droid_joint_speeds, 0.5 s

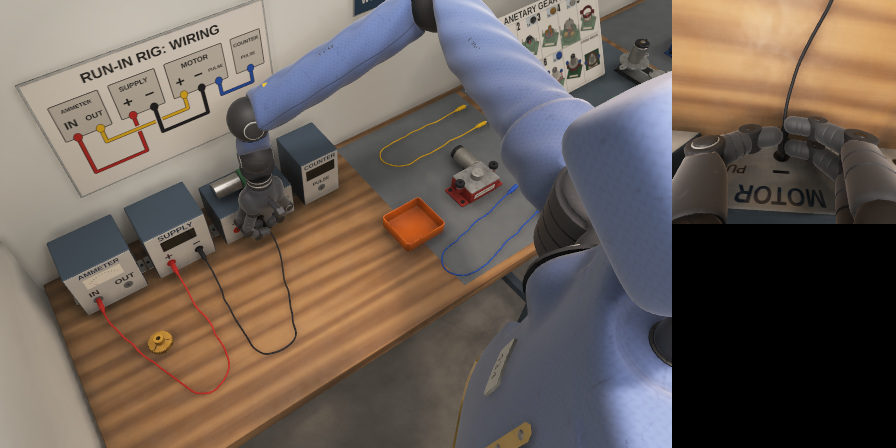R joints 91 62 -116 101 -63 -8 75, 695 -501 37, 5 -3 -100, 60 80 1, 1, tips 0 -13 159, 15 9 160, -15 12 161. Torso joints 852. Base. Camera 241 258 1142, 21 -58 -79, -95 -30 -3

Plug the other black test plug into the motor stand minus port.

[-0.05, -0.01, 0.05, -0.08, 0.00, 0.02, -0.06, 1.00, 0.000, 0.000, 0.000, 0.000, 0.000, 0.000, 0.000, 0.000, 0.000, 0.008, 0.000, 0.000, 0.000]
